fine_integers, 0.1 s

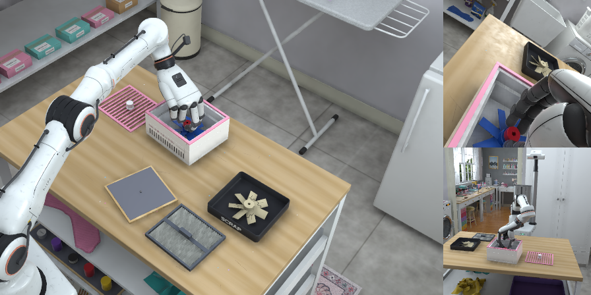R 760 142 70, 1 -1 -100, -5 -100 1, 18, tips 20 47 176, 34 87 178, 9 86 178, -14 61 79, -31 60 73. Base. Camera -117 -863 1318, 50 49 -71, 73 -68 6
76031,14202,7011,31310,-728,90,1825,2018,4676,17622,3371,8655,17770,886,8607,17753,-1412,6113,7922,-3130,5995,7252,0,0,0

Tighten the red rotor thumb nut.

76143,14146,7020,31310,-183,75,1835,2018,4576,17622,3371,8755,17770,886,8707,17753,-1445,6079,7924,-3076,5992,7265,-2,0,0
